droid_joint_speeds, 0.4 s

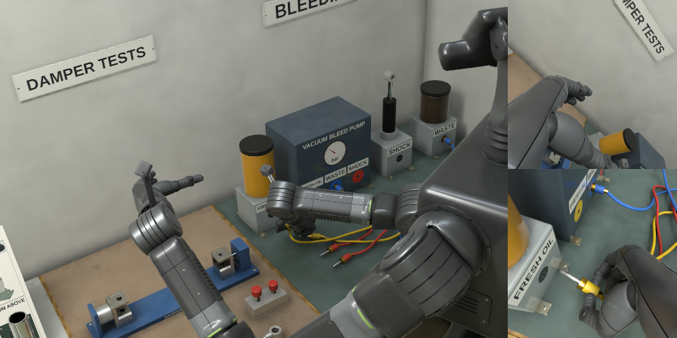R joints 37 -1 -27 60 -19 -96 143, 570 -191 37, 48 2 -87, -35 -91 -21, 3, tips 19 34 107, 18 58 107, 6 45 63, -11 43 56, -22 42 51. L joints 38 25 -9 95 68 -61 66, 588 141 387, 14 -97 -17, -96 -18 21, 96, tips 15 12 123, 21 -106 124, 4 -106 125, -13 -107 122, -28 -104 102. Torso joints 396. Base. Camera -273 889 1124, 55 -63 -54, -79 -61 -8

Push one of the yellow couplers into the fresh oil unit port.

[0.07, -0.01, 0.02, -0.13, 0.01, 0.06, -0.01, 1.00, 0.000, 0.000, 0.000, -0.001, 0.002, 0.000, 0.000, 0.000, 0.000, 0.000, 0.000, 0.000, 0.000, 0.000, 0.000, 0.00, 0.00, 0.00, 0.01, 0.00, 0.00, 0.00, 0.00, 0.000, 0.000, 0.000, 0.000, 0.000, 0.000, 0.000, 0.000, 0.000, 0.000, 0.000, 0.000, 0.000, 0.000, 0.000, 0.000, 0.000, 0.000, 0.000]
